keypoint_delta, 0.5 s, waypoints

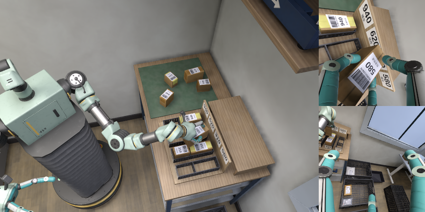R -399 834 166, 93 35 -11, -13 5 -99, 142, tips 0 -82 147, 71 41 147, -71 41 147. L 196 1088 578, 63 67 38, 58 -74 34, 55, tips 0 34 146, 32 -17 147, -32 -17 147. Base. Camera 1317, -1 83 56, 100 1 0

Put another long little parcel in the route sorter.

R500500500500500500500500500m500500500 L547532408515510441524489471t500500500i473504491m527505491 B500500500
